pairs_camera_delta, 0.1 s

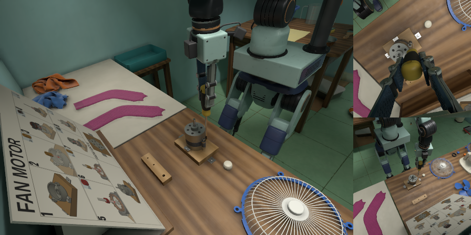R 84 -60 575, 9 78 62, 35 56 -75, 31. Base. Camera 1338, -10 -77 -63

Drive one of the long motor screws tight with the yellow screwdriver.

position x=-3 y=+0 z=+1 rotation rx=+0.1 ry=+0.4 rz=-0.4 grip=-10
